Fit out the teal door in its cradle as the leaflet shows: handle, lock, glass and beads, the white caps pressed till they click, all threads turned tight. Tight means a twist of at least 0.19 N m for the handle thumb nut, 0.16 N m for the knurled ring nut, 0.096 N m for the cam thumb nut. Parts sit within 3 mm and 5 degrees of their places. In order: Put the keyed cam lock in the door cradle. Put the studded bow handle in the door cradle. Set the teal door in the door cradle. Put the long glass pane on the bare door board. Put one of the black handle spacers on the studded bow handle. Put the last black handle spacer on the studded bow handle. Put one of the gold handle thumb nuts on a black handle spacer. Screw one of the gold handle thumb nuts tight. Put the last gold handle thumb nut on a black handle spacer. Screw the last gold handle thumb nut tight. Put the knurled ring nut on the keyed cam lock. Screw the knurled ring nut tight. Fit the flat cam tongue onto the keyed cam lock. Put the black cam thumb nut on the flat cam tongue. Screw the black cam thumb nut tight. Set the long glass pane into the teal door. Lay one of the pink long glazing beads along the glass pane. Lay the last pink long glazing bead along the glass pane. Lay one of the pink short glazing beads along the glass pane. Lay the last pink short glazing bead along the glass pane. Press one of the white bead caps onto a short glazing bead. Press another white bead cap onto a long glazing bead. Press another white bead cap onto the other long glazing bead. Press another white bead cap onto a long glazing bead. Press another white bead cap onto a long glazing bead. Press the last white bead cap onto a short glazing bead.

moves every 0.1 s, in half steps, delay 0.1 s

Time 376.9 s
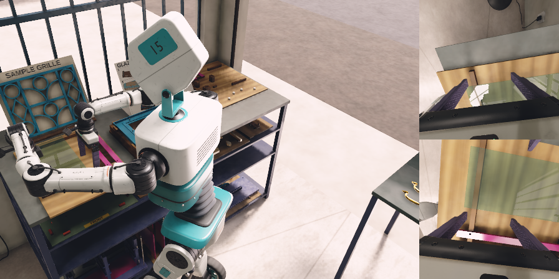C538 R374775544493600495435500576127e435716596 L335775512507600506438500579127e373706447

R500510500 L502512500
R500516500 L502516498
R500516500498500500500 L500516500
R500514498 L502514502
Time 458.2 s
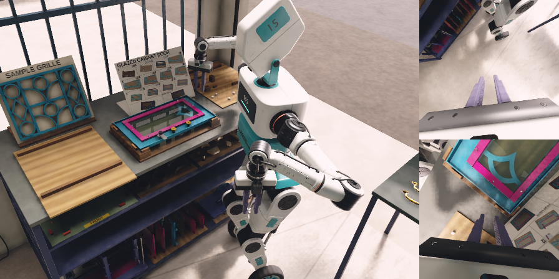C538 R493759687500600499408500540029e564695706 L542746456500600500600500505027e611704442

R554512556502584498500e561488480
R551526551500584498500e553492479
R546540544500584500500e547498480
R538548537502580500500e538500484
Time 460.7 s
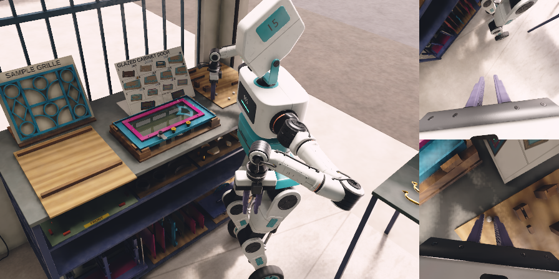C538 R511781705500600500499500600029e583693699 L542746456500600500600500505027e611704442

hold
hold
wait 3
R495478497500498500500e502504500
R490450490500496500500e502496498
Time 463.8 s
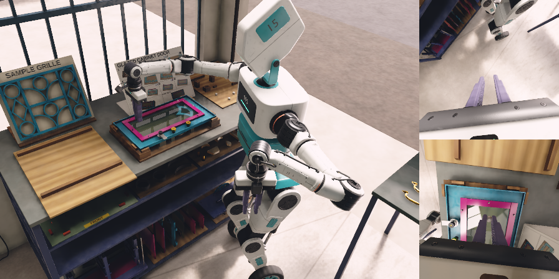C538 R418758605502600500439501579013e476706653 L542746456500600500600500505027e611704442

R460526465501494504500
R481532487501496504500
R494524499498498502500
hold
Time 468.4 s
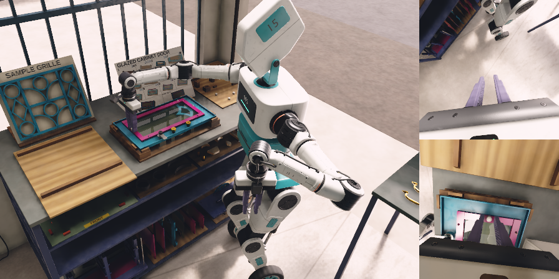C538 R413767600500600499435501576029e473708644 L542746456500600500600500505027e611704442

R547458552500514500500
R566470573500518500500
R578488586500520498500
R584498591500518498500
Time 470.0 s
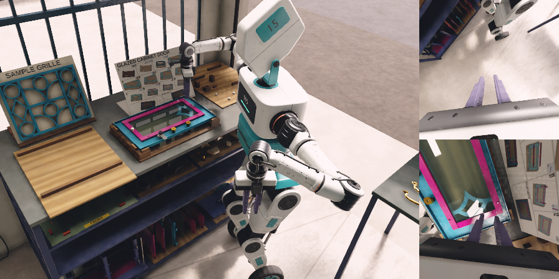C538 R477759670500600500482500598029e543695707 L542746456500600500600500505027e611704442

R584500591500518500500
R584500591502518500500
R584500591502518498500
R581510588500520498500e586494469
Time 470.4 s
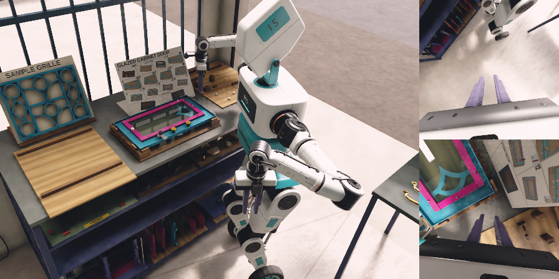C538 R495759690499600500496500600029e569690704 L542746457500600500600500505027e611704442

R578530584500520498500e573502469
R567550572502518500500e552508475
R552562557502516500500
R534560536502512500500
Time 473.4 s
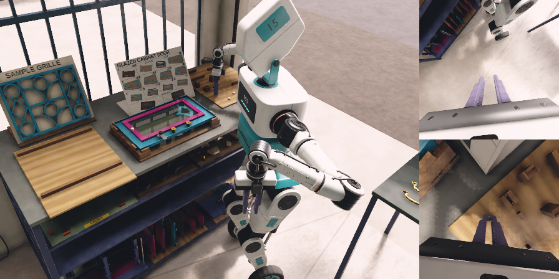C538 R516778713500600500516500599014e587693697 L542746457500600500600500505027e611704442

R466416472500488498500
R446422456500484498500
R429436443498484498500e440500528
R415464433498484500500
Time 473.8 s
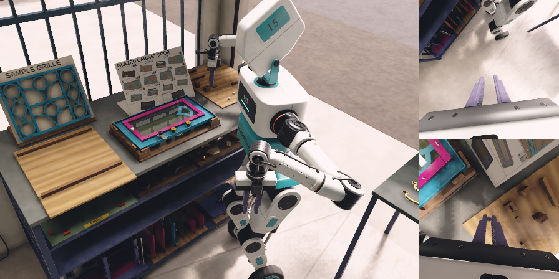C538 R507761705500600501506499600014e583689699 L542746456500600500600500505027e611704442

R408488427500484500500
R405500423500484500500
R405502423498484500500
R405500425498486502500
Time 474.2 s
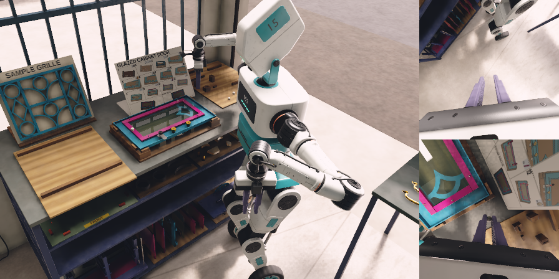C538 R487758689501600500494500600014e563691706 L542746456500600500600500505027e611704442

R405500425500486502500
R405500423500484502500
R405502423500484500500
R407502425500486500500
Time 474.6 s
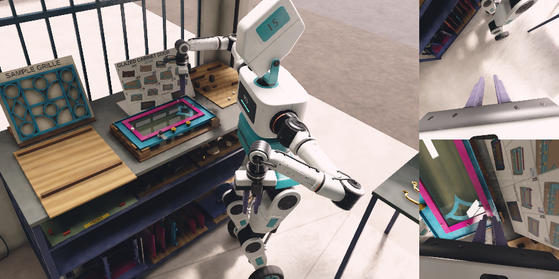C538 R466758673501600500482500598014e536696706 L542746456500600500600500505027e611704442

R407500425500486502500
R405500425501484504500
R405500425500484502500e398520441
R405500425500484502500e402514430
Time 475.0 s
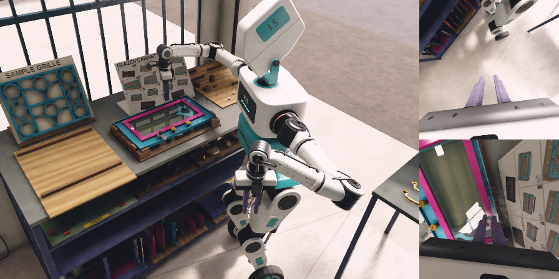C538 R446758656501600500471500596014e511705697 L542746456500600500600500505027e611704442

R403498425500484502500e409512420
R405502425498486502500e418504416
R405500425499486504500
R405500425501484504500
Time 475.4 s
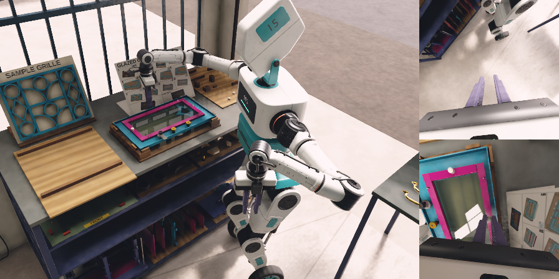C538 R425758639502600499461501592014e490707679 L542746457500600500600500505027e611704442

R406502427500484502500
R416508435501486504500
R431512449501490504500
R456524472501494504500
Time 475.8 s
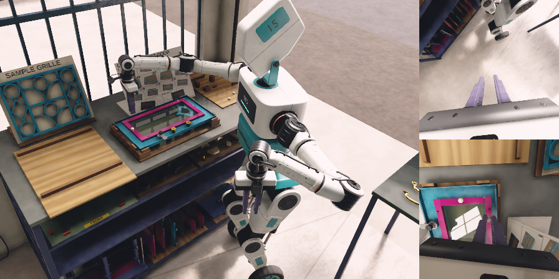C538 R407759624502600499451501587014e476705654 L542746456500600500600500505027e611704442

R480532490501496504500
R492524502
hold
hold
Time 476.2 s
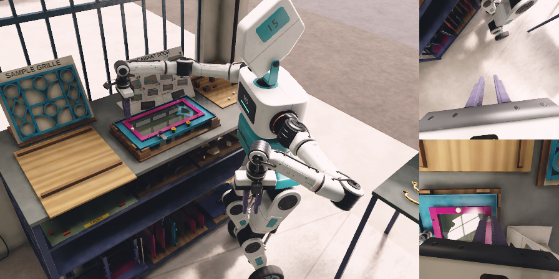C538 R403764621500600500449500586014e473705645 L542746457500600500600500505027e611704442

hold
R500500500
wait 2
R502500502
R505500503
R507502503
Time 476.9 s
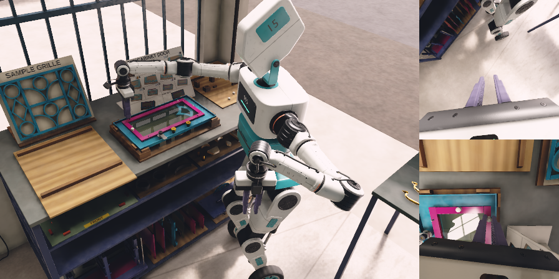C538 R403764621500600500449500586014e474705646 L542746456500600500600500505027e611704442

R507502503
R507504505
R507504505
R505504503
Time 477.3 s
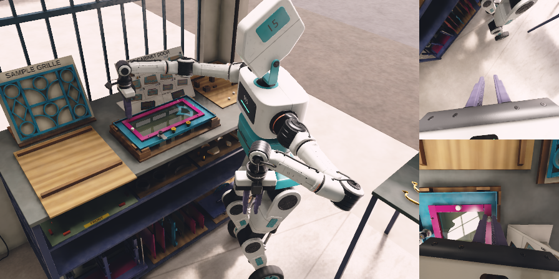C538 R405765622500600500449500586014e474706648 L542746456500600500600500505027e611704442

R502504502
R500506500
R500508500
R500508500
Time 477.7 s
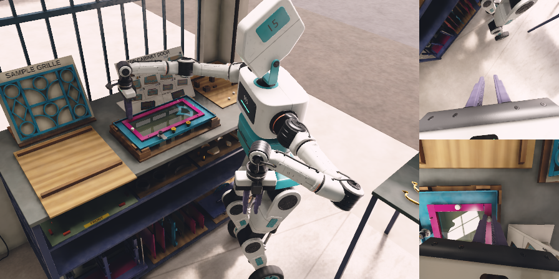C538 R405766622500600500449500586014e475707649 L542746456500600500600500505027e611704442

R500508500
R500510500
R500510500
R500508500
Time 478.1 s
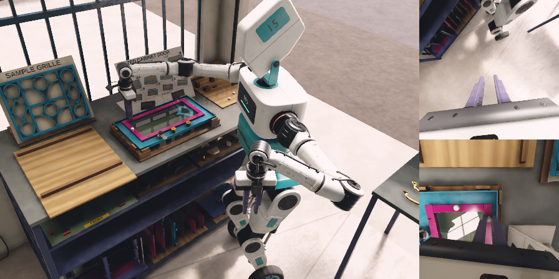C538 R405768622500600500449500586014e475708650 L542746456500600500600500505027e611704442

R500512500
R500514500
hold
hold
R498502500
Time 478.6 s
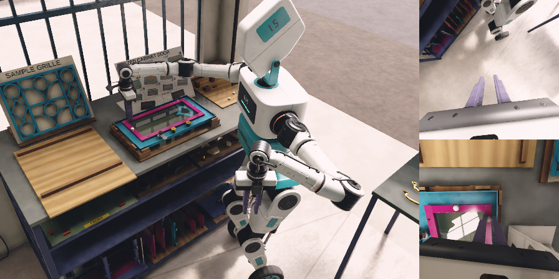C538 R405768622500600500449500586014e475708649 L542746456500600500600500505027e611704442

hold
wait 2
R500500500500500500500
hold
hold
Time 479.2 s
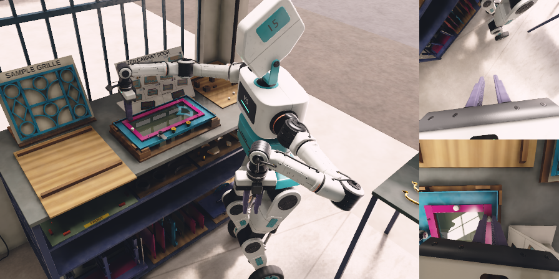C538 R405768622500600500449500586014e475708649 L542746456500600500600500505027e611704442

hold
R500500500500500500513
hold
hold
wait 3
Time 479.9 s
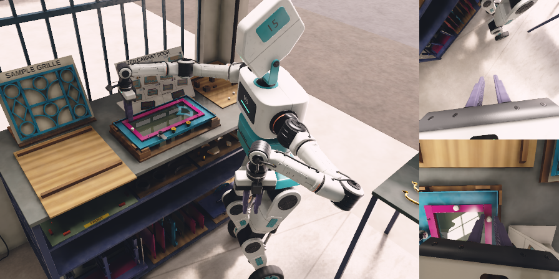C538 R405768622500600500449500586027e475708649 L542746456500600500600500505027e611704442

hold
R502492500500498500500
R508476498500494500500
R518460496500486500500
R531450492500478500500
R548458484500472500500
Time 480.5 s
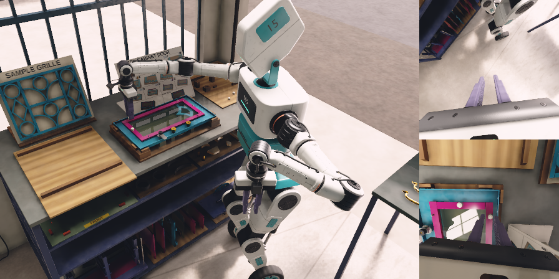C538 R407763622500600500444500583027e475707651 L542746456500600500600500505027e611704442

R565476481500470500500
R579492478500468498500
R585498477500468498500
R579502478500470498500
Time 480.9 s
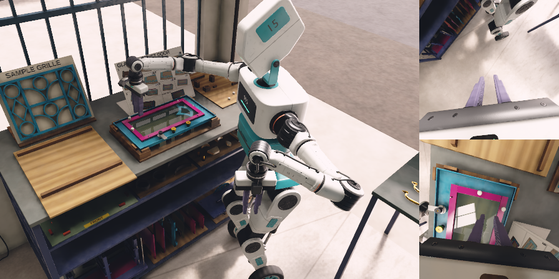C538 R420757618499600500427499569027e479708662 L542746456500600500600500505027e611704442

R570502482500474498500e516500531
R554500485499480496500e513498522
R538500488499486496500
R523502493500492498500
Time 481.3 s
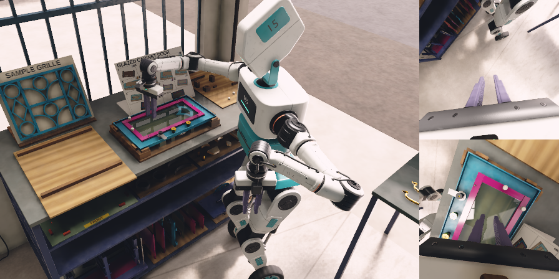C538 R435757614499600500415499553027e483709669 L542746456500600500600500505027e611704442

R510502498500496498500
hold
hold
hold
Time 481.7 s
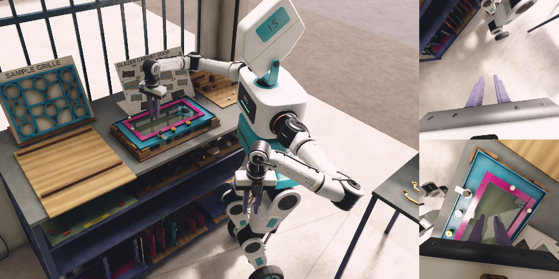C538 R438757614500600500413500550027e483709670 L542746456500600500600500505027e611704442

hold
B500500495
B500500482
L498500500 B500500465
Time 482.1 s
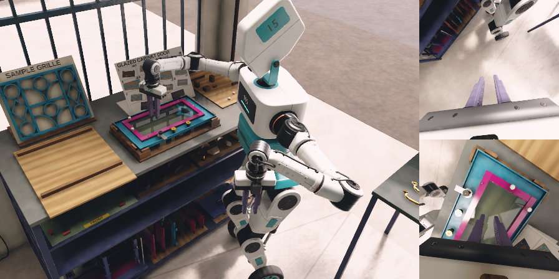C538 R438757615500600500414500551027e484709670 L541746457500600500600500504027e610704441

R501500504 B500500449
L498500502 B500500439
R500500502 B500500435
B500500436
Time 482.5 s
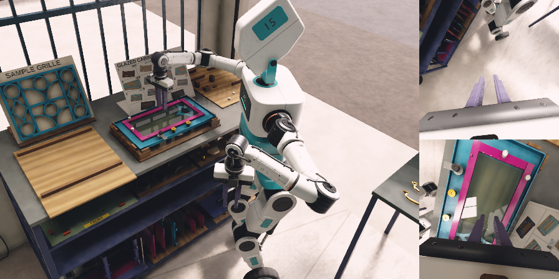C538 R447757637500600500423500564027e498709683 L522746464500600500599500488027e591704438

B500500442
B500500454
B500500469
R500500498 B500500486
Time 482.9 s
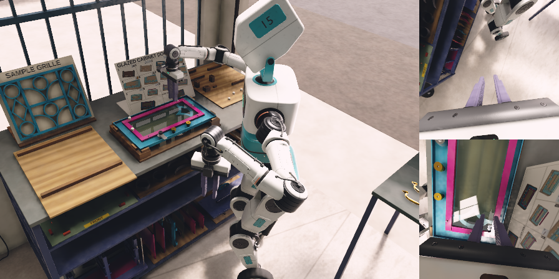C538 R458757657500600500434500575027e518709695 L505746475501600500596499472027e567704438

R497500496 L502500498
hold
hold
hold
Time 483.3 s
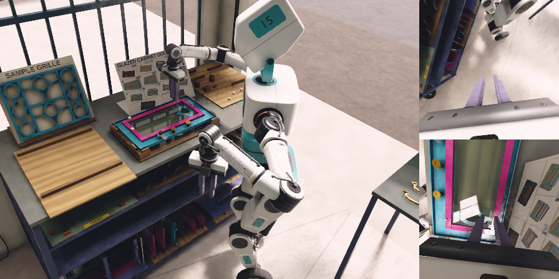C538 R459757658500600500435500576027e521709696 L504746475500600500596500471027e564704438

R521500512500506500503
R546500525500510500500
R569502539500516500500
R583502549500520500500
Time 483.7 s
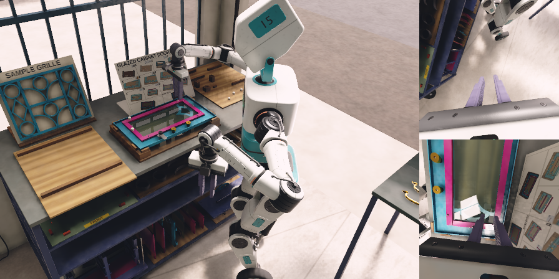C538 R466757662500600500439500579027e525709699 L504746475500600500596500471027e564704438

R595502556500524498500
R602502559500524498500
R604504559500524498500
R606502558500526498500
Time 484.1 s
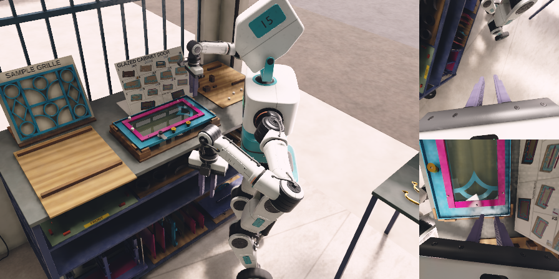C538 R486758675500600501454499589030e547708710 L504746476500600500596500471027e564704438

R606502560498526498500
R604502561498526498500
R604502559500524498500
R602506559500524498500e627462473
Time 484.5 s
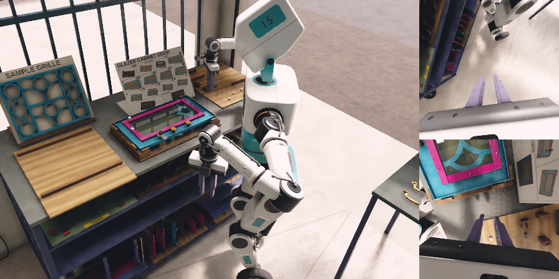C538 R509758688500600500472500596030e576699713 L504746476500600500596500471027e564704438

R597524556500526498500
R590544551500526500500
R574558542502524500500
R553562530502520498500
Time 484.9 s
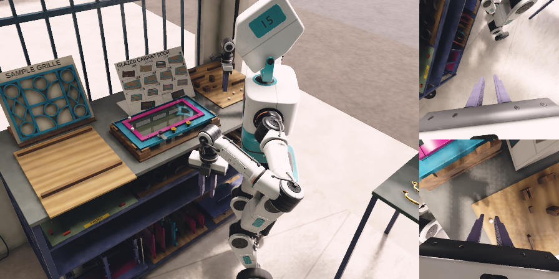C538 R530765700500600500491500600030e602690705 L504746475500600500596500471027e564704438

R530554518500512498500
R516540511
R507522503
hold
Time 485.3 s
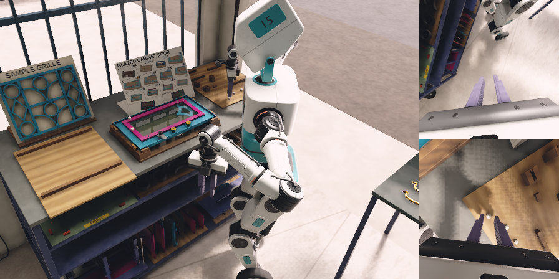C538 R536776703501600499499501600030e608687702 L504746476500600500596500471027e564704438

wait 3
R500500500
R500502500
R500512498500502502500
R498524498
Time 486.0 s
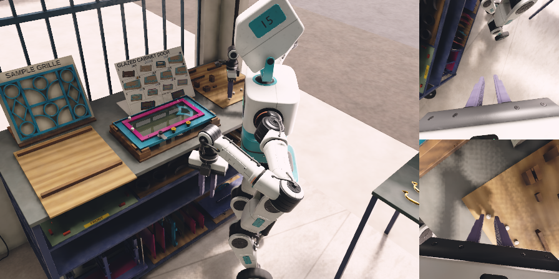C538 R536776703500600500499500600030e608687702 L504746475500600500596500471027e564704438

R500526498
R500522500502500500500
R500512500
R500504500
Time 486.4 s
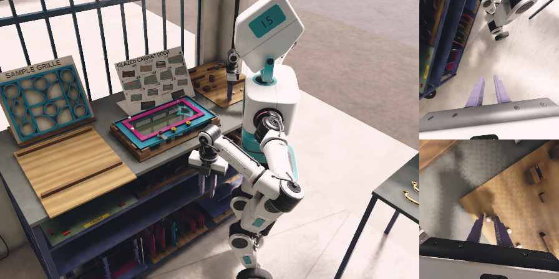C538 R535781703500600500500500600030e606688703 L504746476500600500596500471027e564704438

hold
R500500500500500500470
hold
hold
hold
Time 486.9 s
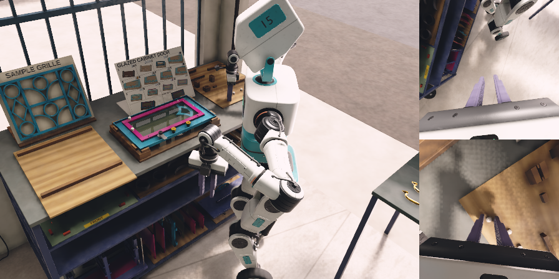C538 R535782703500600501499499600021e606688703 L504746475500600500596500471027e564704438

hold
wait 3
R495474495500498500500e505504497
R489446488500496500500e507506496
R479424476500492500500e500508502
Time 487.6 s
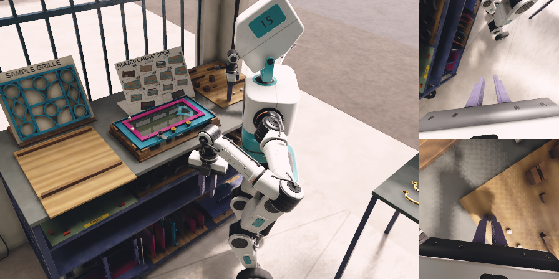C538 R535779702500600501499499600014e606688703 L504746476500600500596500471027e564705438

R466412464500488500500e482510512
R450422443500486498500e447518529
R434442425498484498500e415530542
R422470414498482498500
